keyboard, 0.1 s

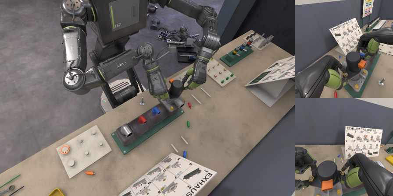R 128 608 397, 44 90 4, 10 0 -99, 4, tips 15 33 124, 16 61 125, 6 43 74, -9 40 65, -22 39 60. L 212 609 455, -43 90 -4, -11 0 99, 3, tips 15 -34 124, 16 -61 125, 7 -44 70, -10 -41 63, -21 -40 56. Base. Camera 821, 5 85 53, 100 -6 0

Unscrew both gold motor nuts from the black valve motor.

R> x4 thumb 0 4 -1 index 0 -3 0 middle 0 0 -1 ring 0 0 -2 little 1 1 -2 L> x3 middle 0 0 -1 ring 0 0 -2
